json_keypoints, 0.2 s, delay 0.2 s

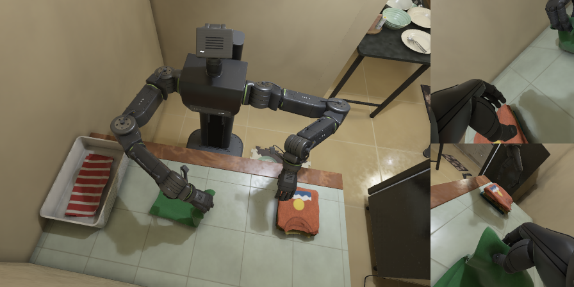R 545 61 989, 0 2 -100, 10 100 2, 2, tips 17 35 103, 19 52 107, 3 48 106, -11 41 103, -23 42 92. L 453 332 1022, 8 0 -100, -100 4 -8, 40, tips 13 -13 105, 18 -66 105, 3 -66 105, -10 -66 102, -23 -68 92. Base. Camera 760 122 1909, -46 -7 -89, -18 98 2
{"right": {"points": [544.6, 58.8, 1109.1, 544.0, 50.6, 988.9, 546.1, 72.3, 989.4], "thumb": [16.6, 35.4, 103.1], "index": [18.9, 51.9, 106.8], "middle": [3.0, 47.6, 105.9], "ring": [-10.8, 40.6, 102.8], "little": [-22.9, 42.0, 91.8]}, "left": {"points": [442.8, 332.5, 1141.4, 422.9, 333.5, 1019.2, 483.1, 331.3, 1024.3], "thumb": [12.5, -12.8, 104.6], "index": [18.0, -66.1, 105.1], "middle": [3.3, -65.6, 105.0], "ring": [-10.4, -66.1, 101.9], "little": [-23.3, -68.2, 91.9]}, "base": [0.0, 0.0, 0.000]}

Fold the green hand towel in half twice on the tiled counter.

{"right": {"points": [537.8, 4.5, 1114.3, 537.9, 5.2, 993.9, 539.9, 25.0, 995.7], "thumb": [18.1, 66.0, 85.1], "index": [16.0, 26.1, 94.9], "middle": [3.7, 36.3, 100.0], "ring": [-10.6, 40.6, 102.5], "little": [-22.8, 42.5, 91.8]}, "left": {"points": [442.8, 332.7, 1141.4, 422.8, 333.8, 1019.2, 483.2, 331.7, 1024.4], "thumb": [12.5, -12.4, 104.6], "index": [17.9, -65.7, 105.8], "middle": [3.5, -66.1, 105.0], "little": [-23.2, -68.7, 91.8]}, "base": [-0.2, 0.1, 0.000]}
